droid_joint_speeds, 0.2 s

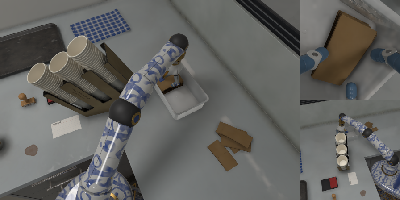R joints 3 51 -16 43 22 82 -63, 691 -68 65, 13 13 -98, 67 72 18, 68, tips 0 -43 147, 35 21 146, -34 22 146. Torso joints 461. Base. Camera 114 -208 831, 48 20 -86, 35 -94 -3

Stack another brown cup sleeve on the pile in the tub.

[0.00, 0.00, 0.00, 0.00, 0.00, 0.00, 0.00, 0.46, 0.000, -0.002, -0.006, 0.009, -0.002, -0.003, -0.013, -0.006, -0.003, 0.000, 0.000, 0.000, 0.00]
